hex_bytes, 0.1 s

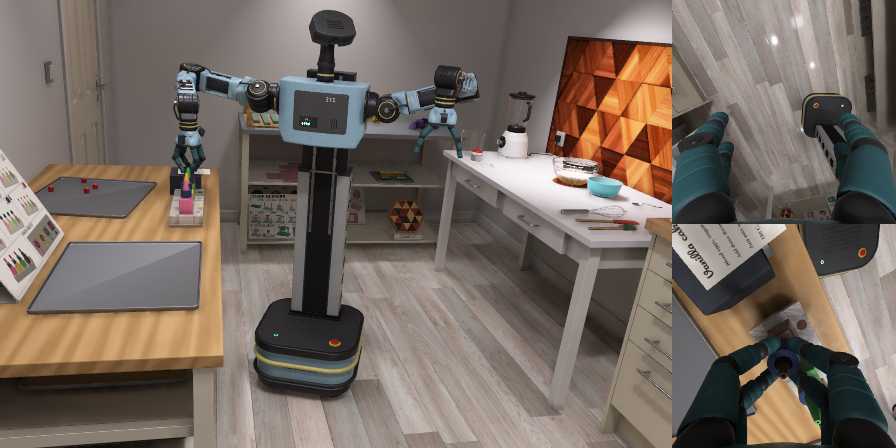R -467 518 1930, 1 100 0, 94 0 -33, 6, tips 20 -11 130, 19 11 130, -19 12 130, -19 -13 130. L 342 359 1754, 0 100 0, -99 0 15, 112, tips 19 66 131, 19 -66 131, -19 -66 131, -19 66 131. Base. Camera 1482, 2 33 94, 100 -7 0

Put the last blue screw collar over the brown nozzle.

7FE7FC814800800800FFF800800800800800800800800800800800800800800800800800800000800800800800800800800800800800800800800800800
